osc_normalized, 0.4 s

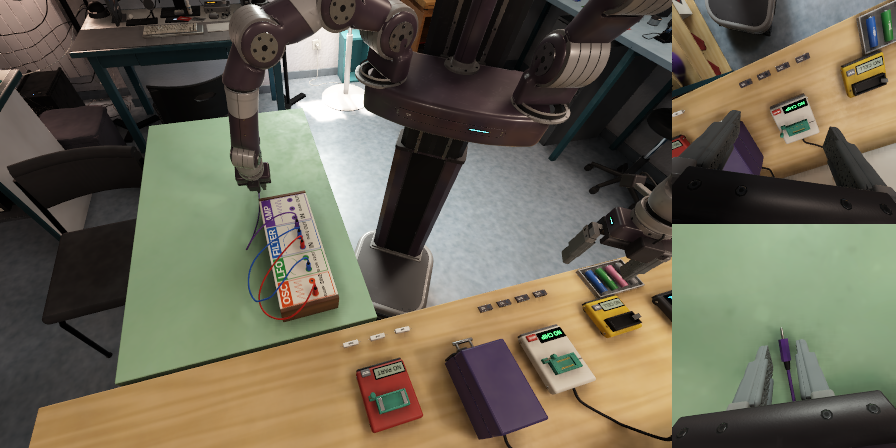R 239 -498 28, -37 -20 -91, -47 88 -1, 28. L 391 328 264, 0 0 -100, 0 100 0, 94. Base. Camera 842 -65 765, -59 -16 -79, -32 95 4

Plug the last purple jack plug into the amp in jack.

[-0.004, 0.002, -0.061, 0.000, 0.000, 0.000, 0.40, -0.001, -0.002, 0.001, 0.000, 0.000, 0.000, -1.00, 0.000, 0.000, 0.000]
